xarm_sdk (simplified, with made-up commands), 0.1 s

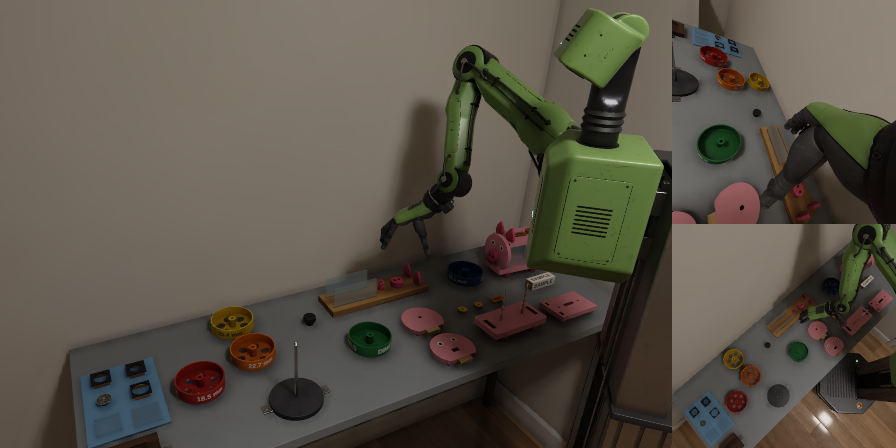R 412 -249 250, 0 0 -100, 100 0 0, 96, tips 15 -12 123, 21 106 124, 4 106 125, -13 107 122. Base. Camera 208 995 904, 28 -86 -43, -95 -32 2
arm.set_servo_cartesian([412.3, -249.4, 249.9, -179.8, -0.1, 90.0])
arm.set_gripper_position(850)
arm.move_thumb(14.9, -12.0, 123.1)
arm.move_index(21.1, 105.6, 124.2)
arm.move_middle(3.9, 106.3, 125.3)
arm.move_ring(-12.5, 106.7, 121.6)
base.move(0.0, 0.0, 0.0)

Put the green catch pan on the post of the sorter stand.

arm.set_servo_cartesian([410.2, -247.6, 251.8, -180.0, 0.0, 90.0])
base.move(-29.8, -1.0, 4.3)
